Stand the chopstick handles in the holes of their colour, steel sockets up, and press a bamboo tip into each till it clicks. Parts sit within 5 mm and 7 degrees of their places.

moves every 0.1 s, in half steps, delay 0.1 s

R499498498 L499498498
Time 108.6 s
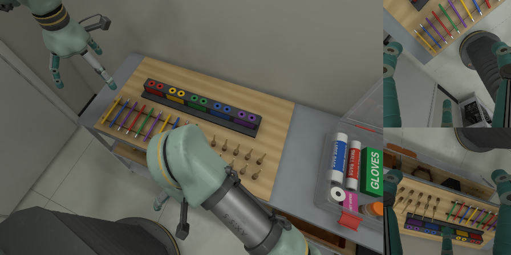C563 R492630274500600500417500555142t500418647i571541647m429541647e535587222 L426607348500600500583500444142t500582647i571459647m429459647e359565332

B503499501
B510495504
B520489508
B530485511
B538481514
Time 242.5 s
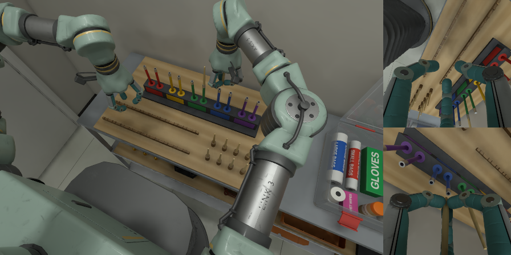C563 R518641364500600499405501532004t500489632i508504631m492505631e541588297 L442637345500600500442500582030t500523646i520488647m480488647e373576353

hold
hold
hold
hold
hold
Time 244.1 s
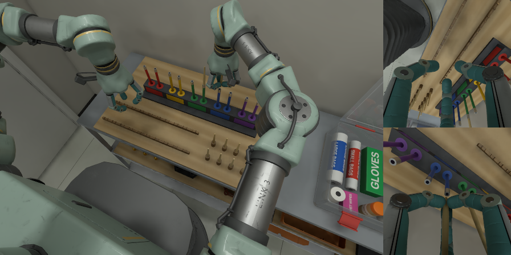C563 R518645365500600500406500533004t500489632i508504631m491504631e539590298 L443637345500600500442500582030t500523646i520488647m480488647e373577353

R498512494
R499512496
R499512496
R499512496
R501514496
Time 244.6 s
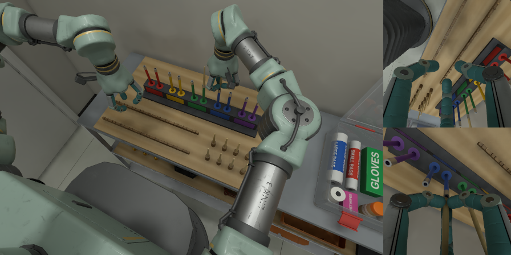C563 R517647365499600502406499534004t500489632i508504631m491504631e541593297 L443637345500600500442500582030t500523646i520488647m480488647e373577353

R502514495
hold
hold
hold
R501514496
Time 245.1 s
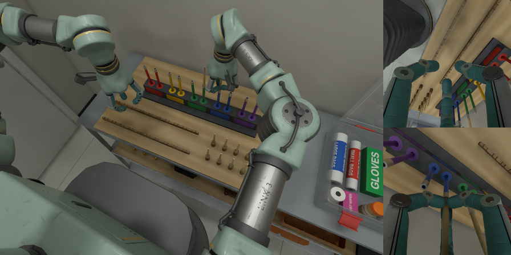C563 R517649365499600502406499533004t500489632i508504631m491504631e541594297 L443637344500600500442500582030t500523646i520488647m480488647e373576353

R501524496
R501532496
R501534496
R502532495
Rt500504499i494498496m507499496
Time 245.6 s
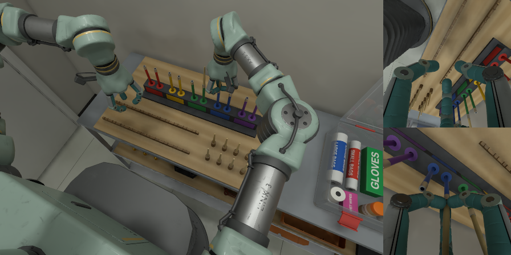C563 R517651365499600503406499533004t500490631i509504632m490502631e541595297 L443636344500600500442500582030t500523646i520488647m480488647e373577353

R503512497
R501500497
R501490496
R501482496
hold
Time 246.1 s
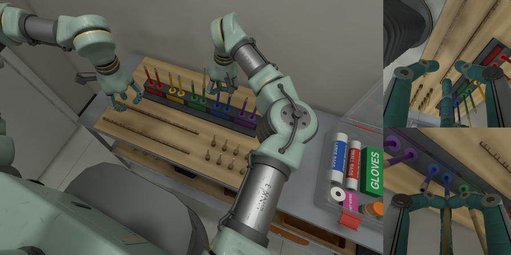C563 R517651365499600502406499533003t500490631i508505631m490504631e541595297 L443637345500600500442500582030t500523646i520488647m480488647e373577353

hold
R500498494
R501506496
R501510497t500502498m506498496
R501506497i495497496
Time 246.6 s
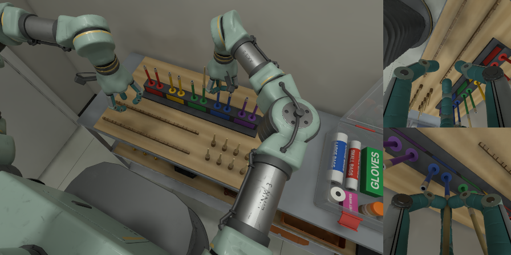C563 R517650365499600502406499533004t500490631i509505632m490504632e541595297 L443637344500600500442500582030t500523646i520488647m480488647e373576353

hold
Ri494497496m506497496
Rt500503498m507497495
hold
hold
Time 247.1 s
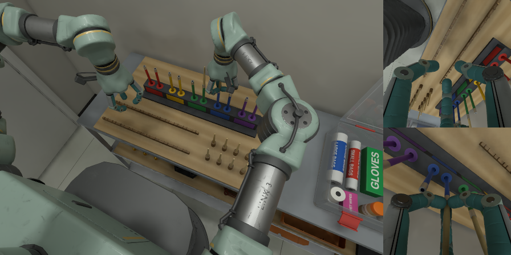C563 R517651365499600502406499533004t500490631i509505632m490504632e541595297 L443637345500600500442500582030t500523646i520488647m480488647e373577353

Ri494497495
Rt500502499i497498498m503498498
R501494496t500500501i499500500m501500500
R501480496t500498500i501501500m499501500
R501456496t500497500i502501500m498502500
